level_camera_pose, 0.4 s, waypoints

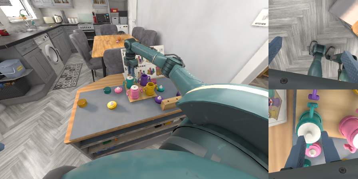R -24 361 599, 0 100 0, 61 0 -79, 29. L -460 314 49, 0 100 -1, 71 1 70, 110. Base. Head -38 41. Camera 512, 0 66 75, 100 0 0
R494590400500600500561500421029 L385578262500600499571501570110 B500500500 E500500

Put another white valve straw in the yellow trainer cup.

R530583383500600500560500420029 E501500
